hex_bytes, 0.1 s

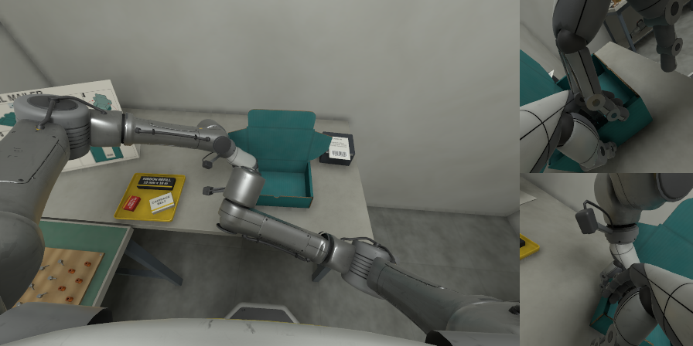R -65 617 375, -10 99 -2, 5 3 100, 64, tips 12 10 134, 25 91 135, 7 90 135, -11 92 131. L -55 678 465, -7 100 0, -99 -7 11, 4, tips 17 -42 132, 25 -62 134, 6 -62 134, -11 -62 131. Base. Head 3 53. Camera 709, 0 80 60, 100 0 0

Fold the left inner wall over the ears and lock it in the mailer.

8047FB7CF8008008005B7800800800800800800800800800800800800800800800800800800FF38017F97F28028127F2800800800800800800800800800800800
